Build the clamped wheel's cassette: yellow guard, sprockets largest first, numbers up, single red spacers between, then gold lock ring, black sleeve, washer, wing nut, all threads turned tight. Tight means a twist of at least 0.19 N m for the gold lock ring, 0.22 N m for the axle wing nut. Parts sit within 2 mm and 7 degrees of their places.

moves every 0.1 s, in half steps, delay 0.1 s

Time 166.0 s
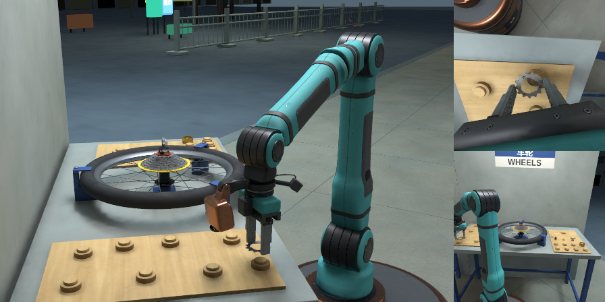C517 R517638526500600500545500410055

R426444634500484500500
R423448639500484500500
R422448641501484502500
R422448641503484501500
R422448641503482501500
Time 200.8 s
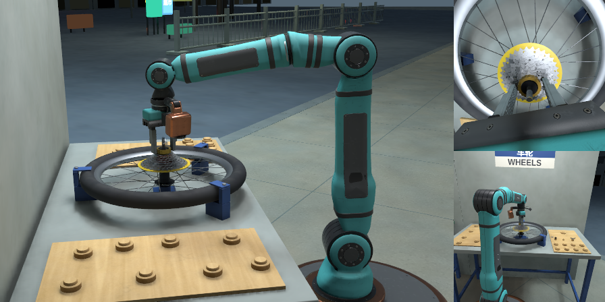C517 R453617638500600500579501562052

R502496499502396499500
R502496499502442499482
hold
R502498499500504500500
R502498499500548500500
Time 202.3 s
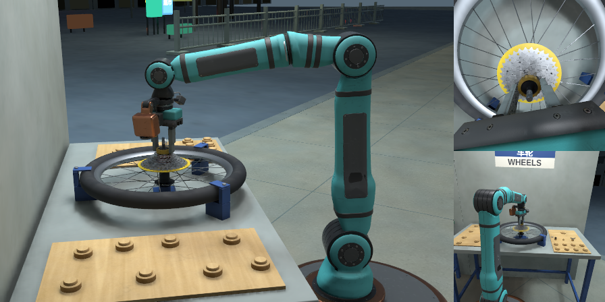C517 R453617638500600500588500453043

R502498499500650500500
R502498499500650500500
R502498499500648500500
R502498499502648499500
R502498499502650499500
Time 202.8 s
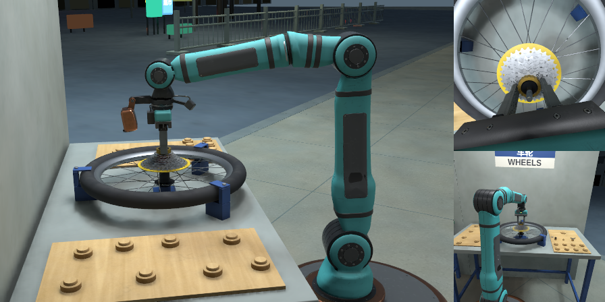C517 R453617638500600500506500400043

R502498499502650499500
R502498499503650501500
R502498499502650499500
R502498499502650499500
R502498499500650500500
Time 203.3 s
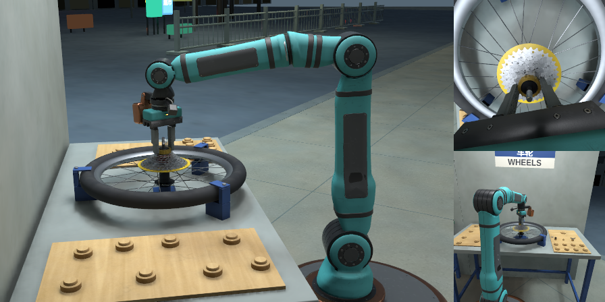C517 R453617638500600500417500444043

R502498499502650499500
R502498499500650500500
R502498499500648500500
R502498499500648500500
R502498499500650500500
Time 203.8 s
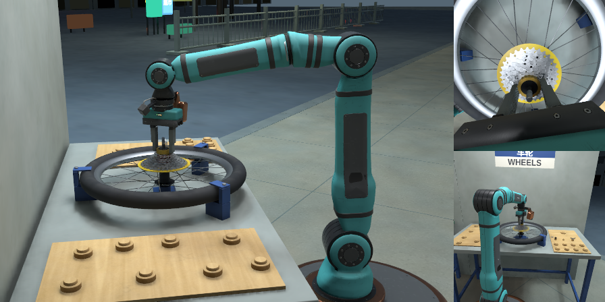C517 R453617638500600500409500542043

R502498499500650500500
R502498499500642500500
R502498499500604500500
R502498499500560500500
hold
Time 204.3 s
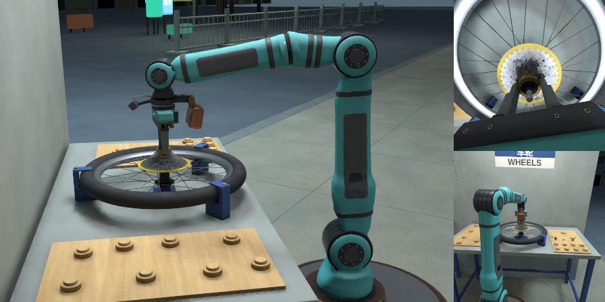C517 R453617638500600500477500597043

hold
hold
hold
R502498499500498500510
R502498499500490500509
R502498499500452500500
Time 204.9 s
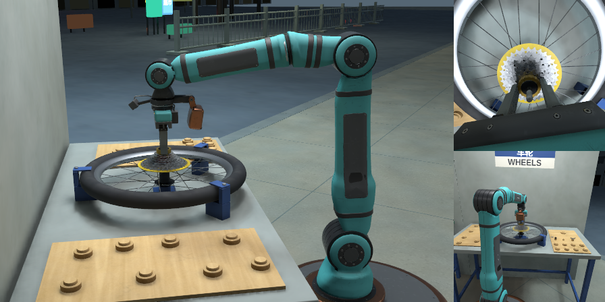C517 R453617638500600500483500599051

R502498499500412500500
R502498499500380500500
R502498499500364500500
R504498499500360500500
R504496499500358500500
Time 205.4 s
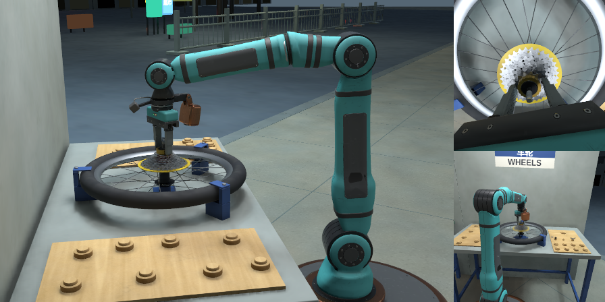C517 R453617638500600500433500575052

R504496499500358500500
R502496499500358500500
R502498499500358500500
R502498499500358500500
R502498499500356500500
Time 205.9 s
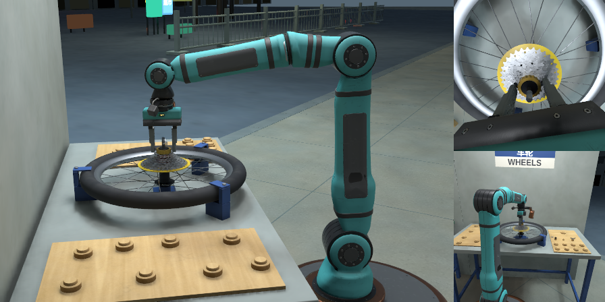C517 R453617638501600500401501487052

R502498499498356501500
R502498499498356501500
R502498499498358501500
R502498499499358503500
R502498499501366502500
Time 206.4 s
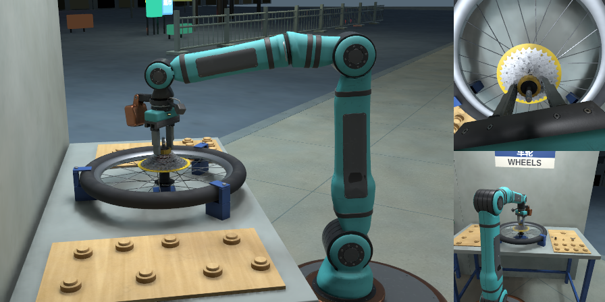C517 R453617638501600500457500410052

R502498499500402500500
R502496499500444500482
hold
R502496499498502501500
R504498499500540500500
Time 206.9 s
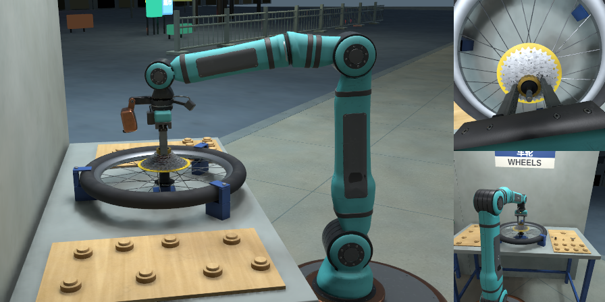C517 R453617638500600500517500402044

R504498499500580500500
R504498499500608500500
R504498499500622500500
R504498499500626500500
R504498499500628500500
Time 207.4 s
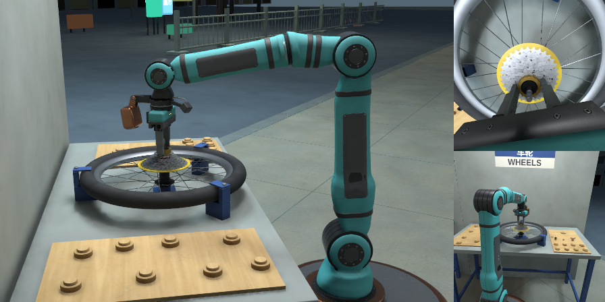C517 R453617638500600500469500405043

R504498499500628500500
R503498497500628500500
R503498497500628500500
R503498497501628502500
R503498497500628500500
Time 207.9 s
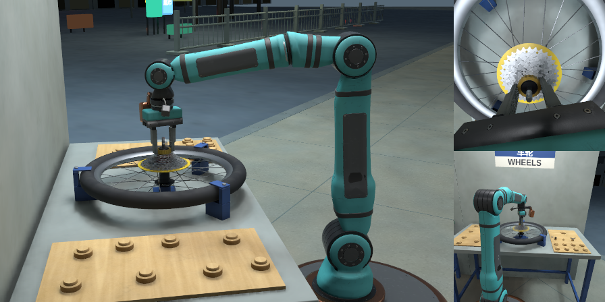C517 R453617638500600500407500462043

R501498497500622500500
R501498497500590500500
hold
R501496497500524500500
hold
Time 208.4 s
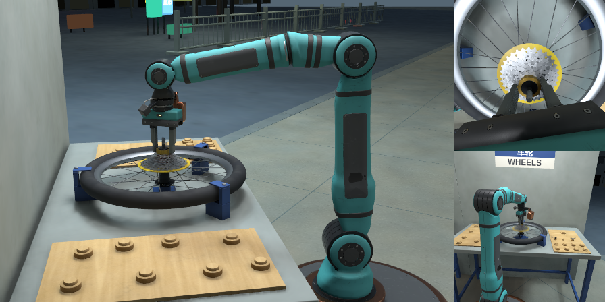C517 R453617638500600500405500531044

hold
hold
R502496499500518500500
R502496499500530500500
R502498499500530500500
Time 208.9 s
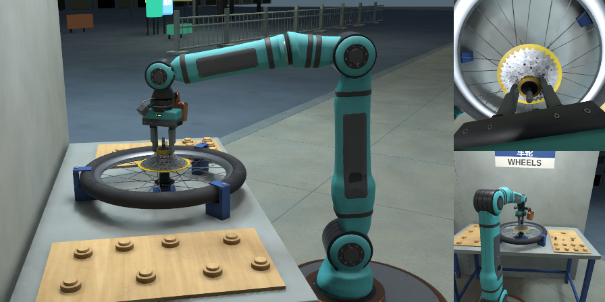C517 R453617638500600500406500535044

hold
R503498501500510500500
hold
hold
hold
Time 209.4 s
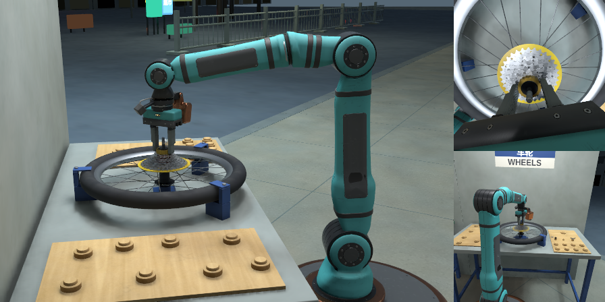C517 R453617638500600500412500547045

R502498499500516500500
R502498499500530500500
R502498499501530502500
hold
hold
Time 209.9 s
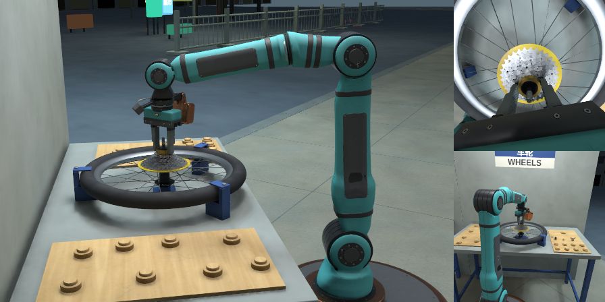C517 R453617638500600500418500558045

hold
hold
R502498499500516500500
R502498499500528500500
R502498499500528500500
R502498499500518500500
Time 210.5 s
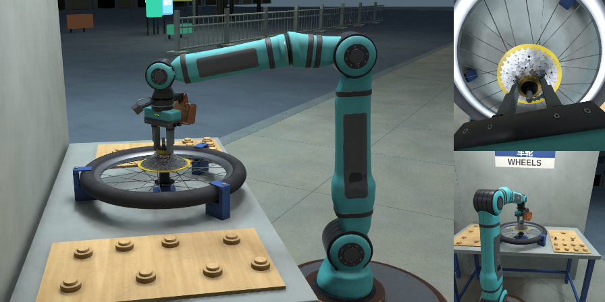C517 R453617638500600500423500564044

hold
hold
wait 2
R502498499500502500512
hold
hold
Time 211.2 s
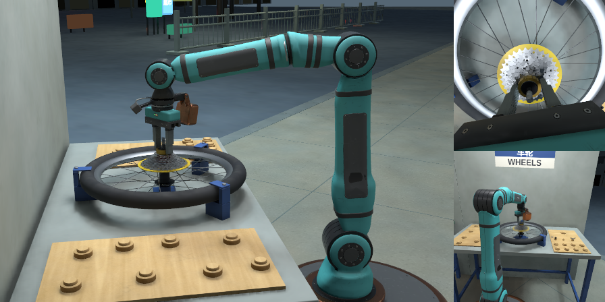C517 R453617638500600500428500569049

R504496499500502500500
hold
hold
hold
hold
R501478502
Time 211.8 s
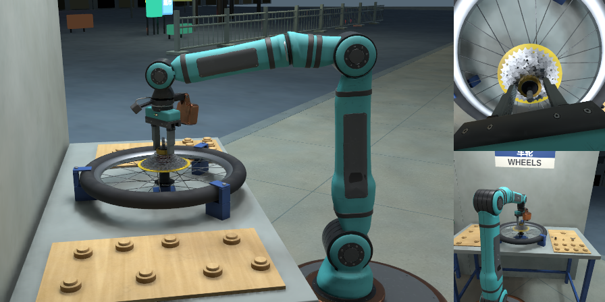C517 R453617638500600500429500570055

R502456506
R499426523500498500500
R498410545500494500500
R495416575500490500500
R495438601500486500500
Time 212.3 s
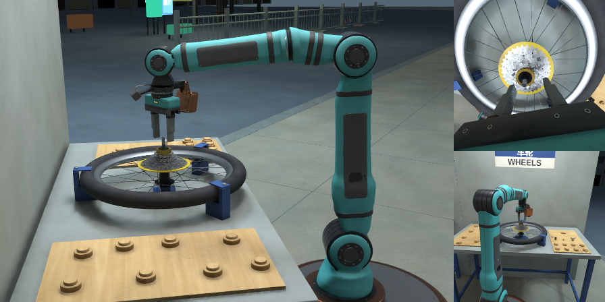C517 R453606642500600500427500569055

R492476625500484500500
R491506640500482500477
R490530649502482499500
R492542654502482499500
R492548656503482501500
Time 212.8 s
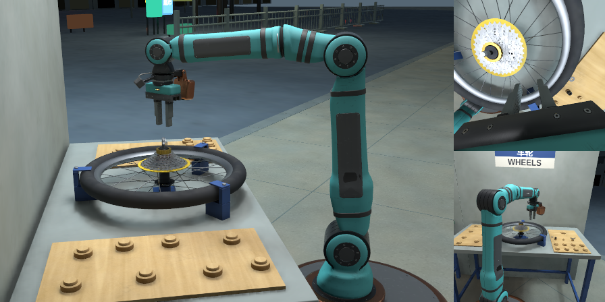C517 R450604667500600499420501560032

R492548656501480502500
R491552652503480501500
R490558649502482499500
R491572640502482499500
R492584631502484499500
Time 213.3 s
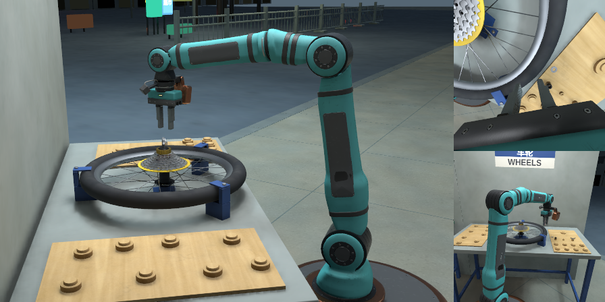C517 R448614698500600499413501549032

R494596616503486501500
R494600599503488501500
R497586575
R500566551500494500500
R501536529
